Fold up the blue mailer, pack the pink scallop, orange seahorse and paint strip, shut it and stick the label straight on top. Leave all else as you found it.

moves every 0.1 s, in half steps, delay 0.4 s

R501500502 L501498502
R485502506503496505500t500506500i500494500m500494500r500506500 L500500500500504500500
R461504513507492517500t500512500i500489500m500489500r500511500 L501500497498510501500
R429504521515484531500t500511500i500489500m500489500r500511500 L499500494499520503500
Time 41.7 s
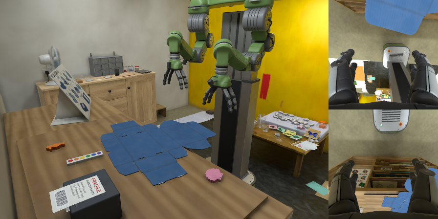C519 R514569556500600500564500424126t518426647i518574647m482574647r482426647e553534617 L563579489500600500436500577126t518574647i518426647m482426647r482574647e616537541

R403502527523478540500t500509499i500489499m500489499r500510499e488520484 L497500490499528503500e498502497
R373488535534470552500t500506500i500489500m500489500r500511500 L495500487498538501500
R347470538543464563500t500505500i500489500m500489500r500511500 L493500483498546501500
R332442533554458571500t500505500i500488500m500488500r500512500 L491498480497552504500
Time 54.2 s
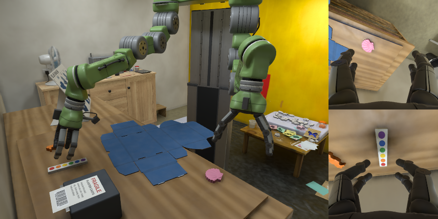C519 R413587406467593482547500412058t518463647i518537647m482537647r482463647e468511485 L554573387489598483585500447126t518574647i518426647m482426647r482574647e578548464

hold
R502498508
R501500506t500503500i500497500m500497500r500503500
R503508505495498507500t500508500i500491500m500491500r500508500e512546514
R507516508491500517500t500512500i500488500m500488500r500512500
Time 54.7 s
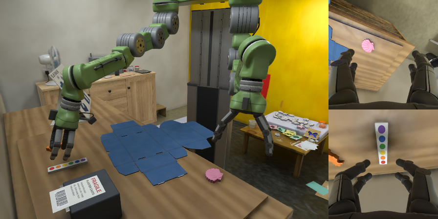C519 R411587405467593482548500412058t518463647i518537647m482537647r482463647e466508482 L554573387489598483585500447126t518574647i518426647m482426647r482574647e578548464

R512538514487500526500t500512500i500488500m500488500r500512500
R510550510483500530500t500512500i500487500m500487500r500512500
R508552509484500525500t500503500i500497500m500497500r500503500
R505542504492500514500t500505499i500492498m500492498r500508498
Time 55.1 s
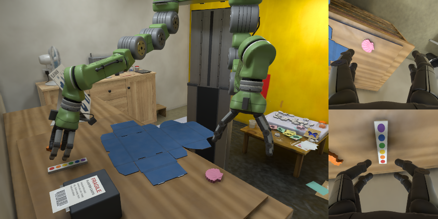C519 R411588404464591481548500412048t518468647i518532647m482532647r482467647e467511483 L554573387489598483585500447126t518574647i518426647m482426647r482574647e578548464

R501526502t500503500i500496500m500496500r500503500
Rt500501500i500499500m500495500r500505500
Ri500499500m500501500r500499500
Rt500506498i500492498m500494498r500506498
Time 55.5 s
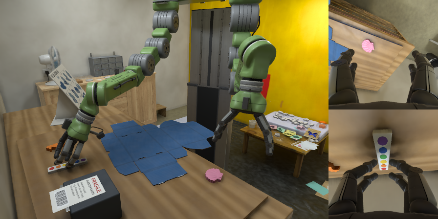C519 R412597406449582472548500412026t518479647i518521647m482521647r482478647e475530492 L554573387489598483585500447126t518574647i518426647m482426647r482574647e578548464

Rt500511496i500485495m500488495r500513495
Rt500514495i500482493m500484494r500516494
Ri500482493
Rt500514495i500481493m500493497r500507497
hold
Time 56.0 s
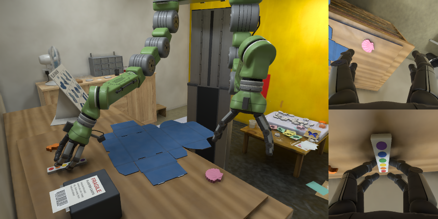C519 R412599405448581472548500412024t518479647i518520646m482517646r482483646e475531492 L554573387489598483585500447126t518574647i518426647m482426647r482574647e578548464

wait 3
R502498508
R502484508
R501470506t500513495m500495498r500505498
R499460503t500509497i500487496m500501500r500499500
R500472504t500506499i500491498m500504502r500496502
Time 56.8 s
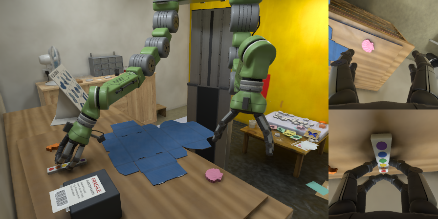C519 R412599405448581472548500412022t518481646i518519646m482506642r482494642e475531492 L554573387489598483585500447126t518574647i518426647m482426647r482574647e578548464

hold
Rt500507498
hold
hold
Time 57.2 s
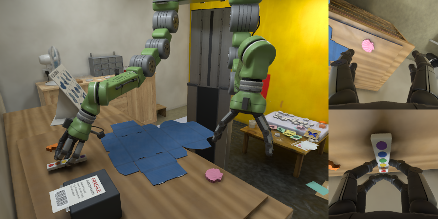C519 R412594405449581472548500412022t518481646i518519646m482506642r482493642e476532493 L554573387489598483585500447126t518574647i518426647m482426647r482574647e578548464

hold
R498490517
R495482532
R486484565
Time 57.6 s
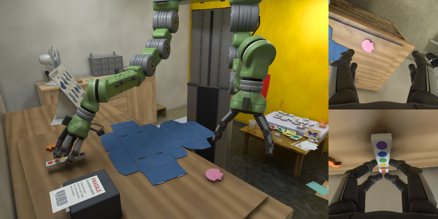C519 R412593405448581472548500412023t518480647i518520647m482510644r482490644e476531493 L554573387489598483585500447126t518574647i518426647m482426647r482574647e578548464

R480492591i499489496m500499499r500501499
R476500612t500508497i499487495m500497499r500503499
R475498615t500510496i499485494m500496498r500504498
R474498613t500511496i499484494m500495498r500505498
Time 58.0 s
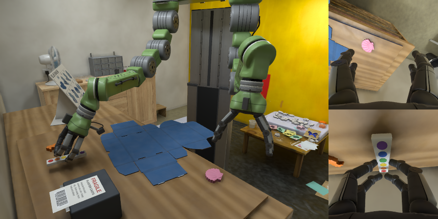C519 R411591408448581472548500412023t518481647i518520647m482510644r482490644e476534496 L554573387489598483585500447126t518574647i518426647m482426647r482574647e578548464

R474500613t500513496i499482494m500494498r500506498
R474500613t500514495i499480493m500493497r500507497
R474500613i499480493
R474500613i499480492
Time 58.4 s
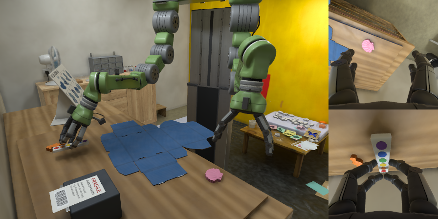C519 R407590428449581472548500412023t518480647i518519646m482508643r482492643e479545513 L554573387489598483585500447126t518574647i518426647m482426647r482574647e578547464

R474500613i499480492
R476502612500502500500
R478506607t500512496i499483494m500497499r500503499
R482524586t500513495i499481493m500495498r500505498
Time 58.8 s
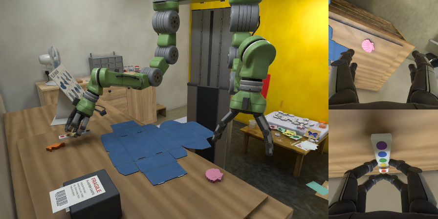C519 R402590451449581472548500412022t518481647i518519646m482506643r482494642e482551529 L554573387489598483585500447126t518574647i518426647m482426647r482574647e578547464

R486538561t500512496i499483494m500497499r500503499
R494542533t500508497i499489496m500502500r500498500
R498532513t500506498i499491497m500504501r500496501
R501516502i499491497
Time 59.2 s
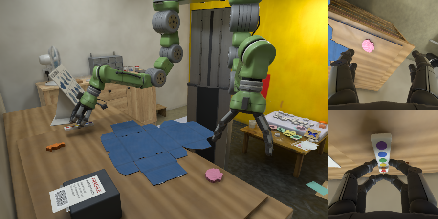C519 R397591474449581472548500412022t518481647i518519646m482506643r482494642e487555541 L554573387489598483585500447126t518574647i518426647m482426647r482574647e578547464

Ri499490497
Rt501507497i499489496m500500501r500500501
Rt501509497i499487496m500497499r500502499
Rt500507498i499490497m500497499
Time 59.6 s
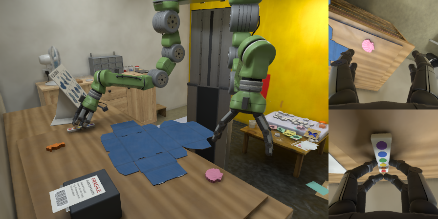C519 R395598482449581472547500412023t518481647i518520647m482508643r482492643e490557545 L554573387489598483585500447126t518574647i518426647m482426647r482574647e578547464

Rt500502499i500497499m500500499r500500499
Rt500499500i500501500m500502500r500498500
Rt500499500i500502500m500504501r500497501
Rt500498500i500502500m500504501r500496501
Rt500497500i500503500m500504501r500496501
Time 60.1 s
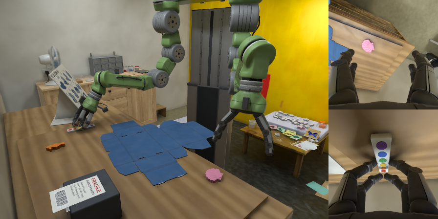C519 R395599482448581472547500412023t518480647i518520646m482508643r482492643e490557545 L554573387489598483585500447126t518574647i518426647m482426647r482574647e578547464

Rt500494500i500506500m500509501r500491501
Rt500491500i500510500m500513502r500488502
Rt500492500i500510501m500512502r500488502
Rt500494500i500509501m500509502
Rr500495501
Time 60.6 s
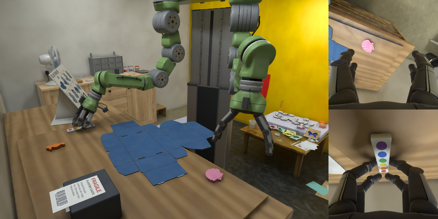C519 R395599482448581472547500412027t518478647i518521646m482512644r482488644e490557545 L554573387489598483585500447126t518574647i518426647m482426647r482574647e578547464

Rt500501500i500502501m500503501r500497501
Rt500503500i500497500m500497500r500502500
Rt500508498i500490498m500490497r500510497
R501500502t500512497i500482496m500483495r500517495
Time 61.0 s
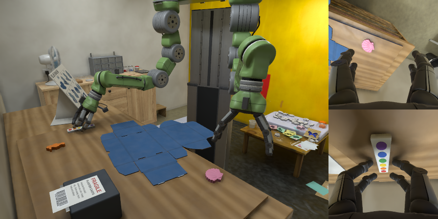C519 R395599482448581472547500412043t518469646i518528646m482524646r482476646e490557545 L554573387489598483585500447126t518574647i518426647m482426647r482574647e578547464

R501486502t500501501i500500501m500504501r500496501
R501466502
R500438500t500495502i500510503m500512503
R501422502i500504501
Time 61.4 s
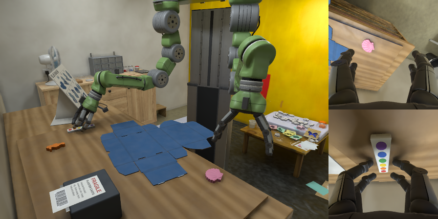C519 R396599482448581472547500412039t518472646i518527646m482523646r482476646e490557545 L554573387489598483585500447126t518574647i518426647m482426647r482574647e578547464

R501426502
R501448502
R500474500
hold
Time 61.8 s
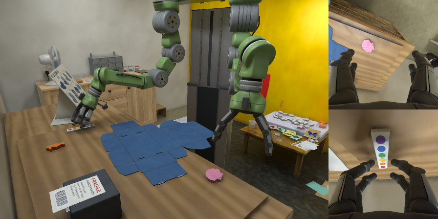C519 R396593482448581472547500412037t518473647i518526647m482525647r482474646e489556544 L554573387489598483585500447126t518574647i518426647m482426647r482574647e578547464

hold
R501498502
hold
hold
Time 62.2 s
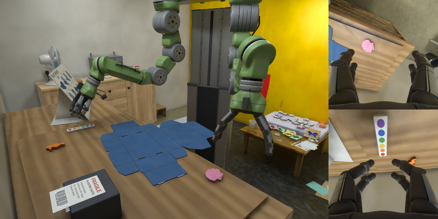C519 R396582482448581472547500412039t518472647i518528647m482527647r482473647e488553543 L554573387489598483585500447126t518574647i518426647m482426647r482574647e578547464

hold
R500498500
hold
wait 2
R501494502e500488500 L501494502
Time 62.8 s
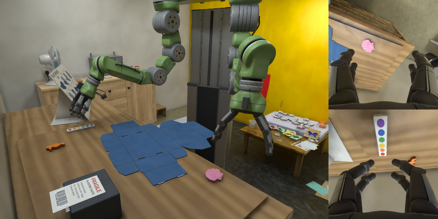C519 R396582482448581472547500412039t518472647i518528647m482527647r482473647e488553543 L554573387489598483585500447126t518574647i518426647m482426647r482574647e578547464

R501480502e500474500 L501480502
R501464502e499460498 L501462502e500468496
R502454503e499452498 L502452503e499458498
R504454503e499452498 L502452503e499454498
R501460502e499462498 L501462502e500460500
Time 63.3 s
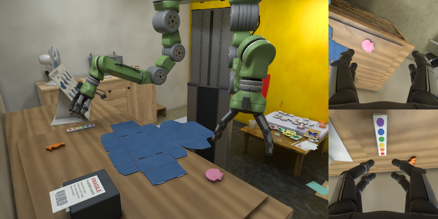C519 R395581481448581472547500412039t518472647i518528647m482527647r482473647e487552543 L554572387489598483585500447126t518574647i518426647m482426647r482574647e578547464

R501480502e498482497 L501480502
Re498496497
hold
hold
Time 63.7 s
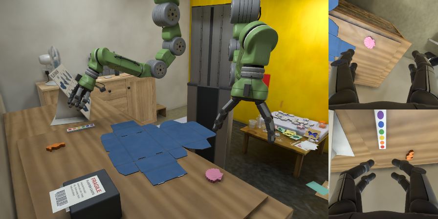C519 R396572481448581472547500412039t518472647i518528647m482527647r482473647e488543543 L554563387489598483585500447126t518574647i518426647m482426647r482574647e578539464

hold
hold
hold
hold
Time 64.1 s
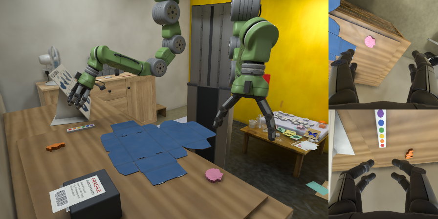C519 R395571481448581472547500412039t518472647i518528647m482527647r482473647e488541543 L554562387489598483585500447126t518574647i518426647m482426647r482574647e578536464

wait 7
Rt500496501i500504501m500505501r500495501
Rt500486503i500518503m500518504r500482504
Rt500466503i500530503m500530503r500468503
Rt500461499i500539499m500539499r500465500
Rt500471497i500528497m500528497r500470496
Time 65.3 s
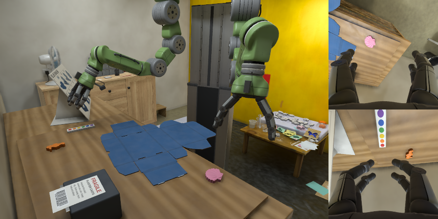C519 R395570481448581472547500412039t518472647i518528647m482527647r482473647e488541543 L554562387489598483585500447126t518574647i518426647m482426647r482574647e578536464

Rt500486496i500519496m500519496r500482496
Rt500494498
Rt500496499
hold
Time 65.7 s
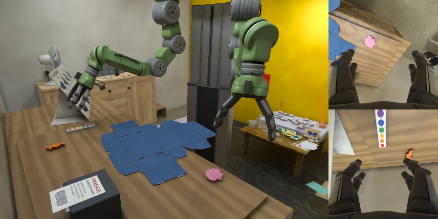C519 R395570481448581472547500412109t518436650i518561650m482562650r482439650e488541543 L554562387489598483585500447126t518574647i518426647m482426647r482574647e578536464

Rt500503500i500499500m500499500r500501500 Lt500498500i500502500m500502500r500498500
R511502496503498496500t500513500i500493500m500493500r500507500 Lt500493500i500507500m500507500r500493500
R528506489505494493500i500488500m500488500r500512500 Lt500488500i500512500m500512500r500488500
R553514477511488487500t500510500i500489500m500489500r500511500 Lt500489500i500511500m500511500r500489500
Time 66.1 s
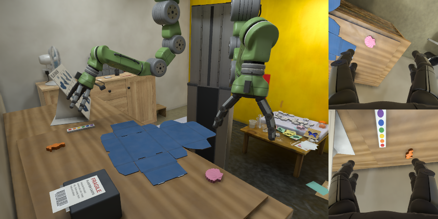C519 R395570481448581472547500412126t518426647i518574647m482574647r482427647e488541543 L554562387489598483585500447126t518574647i518426647m482426647r482574647e578536464

R575522467517482481500t500507499i500490499m500490499r500511499 Lt500491500i500511500m500511500r500489500
R588526457521478477500t500506500i500490500m500490500r500511500 Lt500494500i500511500m500511500r500489500
R592528455520478475500t500505500i500489500m500489500r500511500 Lt500495500i500511500m500511500r500489500
R593528457519478473500t500505500i500489500m500489500r500512500 Lt500495500i500511500m500511500r500489500
